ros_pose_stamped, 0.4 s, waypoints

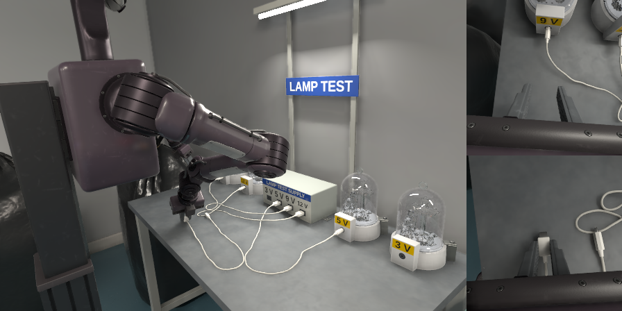R 295 175 829, 11 56 -82, 98 -19 0, 17. L 471 438 930, 45 -1 -89, 0 -100 1, 38. Base. Camera -113 -792 1329, 53 81 -26, 82 -57 -7
right_pose: {position: {x: 0.2952, y: 0.1747, z: 0.8294}, orientation: {x: -0.735, y: -0.608, z: -0.230, w: 0.191}}
right_gripper: {position: 0.0166}
left_pose: {position: {x: 0.4711, y: 0.4380, z: 0.9295}, orientation: {x: 0.973, y: 0.000, z: 0.230, w: 0.003}}
left_gripper: {position: 0.0376}
base: {forward: 0.0000, left: 0.0000, turn_left: 0.000}

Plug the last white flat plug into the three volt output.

right_pose: {position: {x: 0.3467, y: 0.1552, z: 0.8807}, orientation: {x: -0.817, y: -0.492, z: -0.258, w: 0.154}}
right_gripper: {position: 0.0005}
left_pose: {position: {x: 0.4710, y: 0.4375, z: 0.9299}, orientation: {x: 0.972, y: 0.000, z: 0.235, w: 0.000}}
base: {forward: -0.0001, left: 0.0001, turn_left: 0.000}
